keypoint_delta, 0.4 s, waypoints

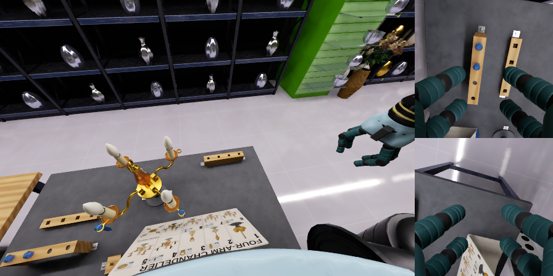R 423 337 225, 0 100 0, 44 0 -90, 33, tips 18 -25 131, 19 24 131, -19 24 131, -19 -24 131. L -696 391 1, 0 100 0, -28 1 96, 34, tips 18 25 131, 19 -25 131, -19 -25 131, -19 24 131. Base. Head -10 50. Camera 737, 0 77 64, 100 0 0

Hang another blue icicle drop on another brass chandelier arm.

R500500500497500505501500497t500500500i500501500m500500500r500500500 L500604498527499502472500500i500500500m500500500r500500500
